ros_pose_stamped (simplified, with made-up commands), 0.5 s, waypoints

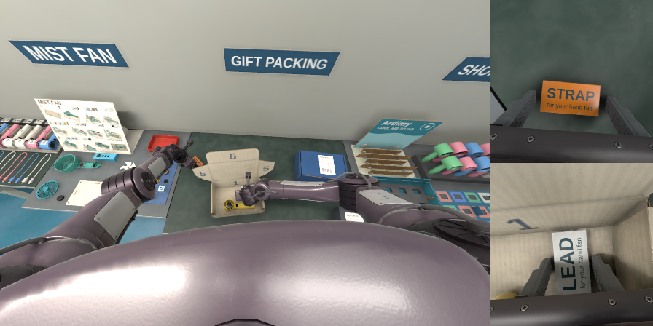R 399 -44 821, 36 0 -93, 0 -100 0, 57. L 616 231 818, 24 -29 -93, -77 -63 0, 99. Base. Head -6 60. Camera 123 -6 1638, 49 -5 -87, -10 -99 0
right_pose: {position: {x: 0.3990, y: -0.0444, z: 0.8214}, orientation: {x: 0.983, y: -0.001, z: 0.181, w: 0.001}}
right_gripper: {position: 0.0569}
left_pose: {position: {x: 0.6162, y: 0.2306, z: 0.8179}, orientation: {x: 0.887, y: -0.419, z: 0.173, w: 0.083}}
left_gripper: {position: 0.0990}
base: {forward: 0.0000, left: 0.0000, turn_left: 0.000}
head: {pan: -0.100, tilt: 1.051}

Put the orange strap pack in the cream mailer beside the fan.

right_pose: {position: {x: 0.3989, y: -0.0442, z: 0.8214}, orientation: {x: 0.983, y: -0.001, z: 0.181, w: 0.001}}
left_pose: {position: {x: 0.6165, y: 0.2313, z: 0.8182}, orientation: {x: 0.887, y: -0.419, z: 0.176, w: 0.082}}
left_gripper: {position: 0.0889}
base: {forward: 0.0001, left: -0.0001, turn_left: 0.000}
head: {pan: -0.099, tilt: 1.050}
